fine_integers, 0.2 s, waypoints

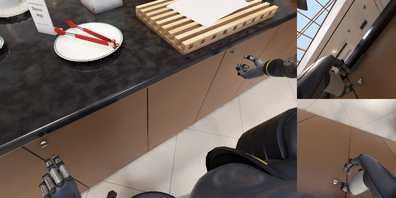R 384 -728 796, 95 -31 -9, -2 21 -98, 28, tips 15 25 125, 24 69 126, 5 69 125, -10 41 64, -22 39 58. L 384 120 786, 98 20 5, 1 19 -98, 28, tips 15 -25 125, 24 -69 125, 6 -68 125, -10 -40 64, -21 -38 58. Camera 112 -40 1291, 51 -32 -79, -53 -85 0
38365,-72827,79615,-9216,15754,-12479,2847,1479,2521,12475,2409,6885,12568,534,6851,12539,-1026,4144,6377,-2173,3945,5839,38397,12045,78640,-11393,11197,-9352,2833,1522,-2508,12455,2397,-6888,12519,563,-6793,12529,-983,-3985,6383,-2117,-3807,5752

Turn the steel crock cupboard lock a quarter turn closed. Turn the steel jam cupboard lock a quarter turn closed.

36066,-72061,79805,-9222,15724,-12473,2860,1454,2526,12463,2370,6901,12562,612,6873,12540,-1023,4072,6538,-2148,3965,5851,36034,11539,78527,-11390,11180,-9352,2819,1543,-2495,12448,2381,-6920,12503,619,-6850,12536,-992,-3942,6485,-2078,-3798,5784
